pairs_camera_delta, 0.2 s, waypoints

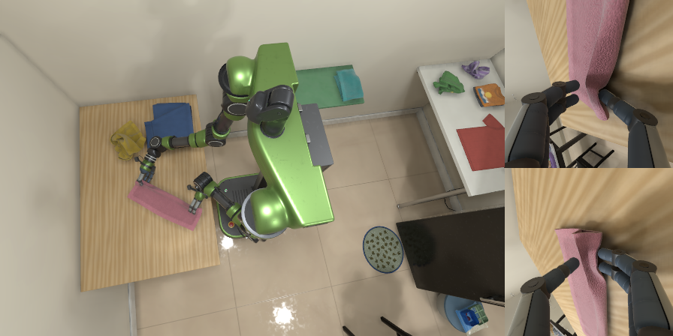R -602 75 1480, -37 76 54, 30 -45 84, 27, tips 0 -23 145, 12 22 146, -12 22 146. L -318 228 1461, -41 82 39, 23 -32 92, 28, tips 0 23 145, 12 -22 147, -12 -22 146. Base. Camera 1524, 9 -29 -95

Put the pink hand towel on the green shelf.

R: position x=+8 y=-14 z=-3 rotation rx=+0.0 ry=+0.0 rz=+0.0 grip=-1 thumb thumb_x=+0 thumb_y=+1 thumb_z=+0 index index_x=+0 index_y=+0 index_z=+0 middle middle_x=+0 middle_y=+0 middle_z=+0 | L: position x=+7 y=-14 z=-3 grip=-1 thumb thumb_x=+0 thumb_y=+0 thumb_z=+0 index index_x=+0 index_y=+0 index_z=+0 middle middle_x=+0 middle_y=+1 middle_z=+0 | base forward=+0 left=+0 turn_left=+0.0
